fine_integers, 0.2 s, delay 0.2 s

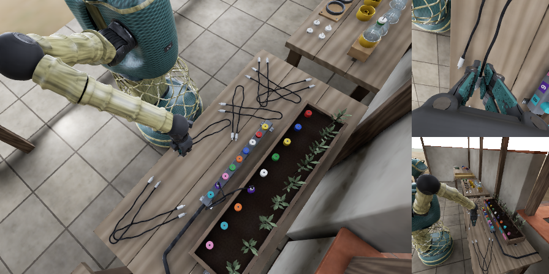R 576 -369 77, -1 -1 -100, 99 -17 -1, 11. Camera 931 -605 1100, -28 30 -91, 81 59 -5
57645,-36902,7653,-23997,-20255,173,1093

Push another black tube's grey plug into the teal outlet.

59426,-38335,10557,-16909,-25972,823,0
